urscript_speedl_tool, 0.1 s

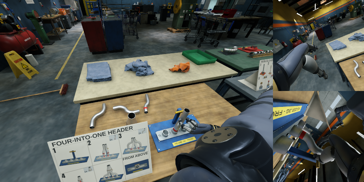R 285 548 352, -57 3 82, -82 -12 -56, 25, tips 16 27 124, 24 68 125, 7 67 125, -10 43 56, -22 42 51. L -541 127 179, 15 87 48, 30 42 -86, 96, tips 15 12 123, 21 -106 124, 4 -106 125, -13 -107 122, -28 -104 102. Base. Head -32 42. Camera 1450, 0 66 75, 100 0 0

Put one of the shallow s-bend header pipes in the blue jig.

speedl(in_tool([0.024, -0.003, -0.002, 0.00, 0.00, 0.00]), a=5) # right
rq_move(227) # right
set_thumb([0.000, 0.000, 0.000]) # right
set_index([0.000, 0.000, 0.000]) # right
set_middle([0.000, 0.000, 0.000]) # right
set_ring([0.000, 0.000, 0.000]) # right
set_little([0.000, 0.000, 0.000]) # right
speedl(in_tool([0.000, 0.000, 0.000, 0.00, 0.00, 0.00]), a=5) # left
rq_move(0) # left
set_thumb([0.000, 0.000, 0.000]) # left
set_index([0.000, 0.000, 0.000]) # left
set_middle([0.000, 0.000, 0.000]) # left
set_ring([0.000, 0.000, 0.000]) # left
set_little([0.000, 0.000, 0.000]) # left
set_base([0.000, 0.000, 0.00])
set_head([0.00, 0.00])
